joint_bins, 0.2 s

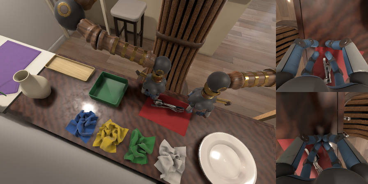R joints 32 67 -122 116 55 -78 -31, 432 -47 17, -1 -6 -100, -60 80 -4, 13, tips 0 -16 178, 16 0 178, 2 16 177, -14 -1 177. L joints 71 54 -121 124 42 -93 -69, 438 225 30, 0 7 -100, 67 74 5, 38, tips 0 29 179, 29 0 179, 0 -28 179, -28 0 179. Torso joints 452. Base. Camera 817 0 745, -44 -15 -88, -36 93 2

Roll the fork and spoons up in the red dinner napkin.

128 128 128 128 128 128 128 1 128 132 126 122 128 125 127 123 125 134 128 125 129 129 127 129 128 128 128 58 128 129 128 130 128 128 128 126 128 127 128 128 128 128 128 128
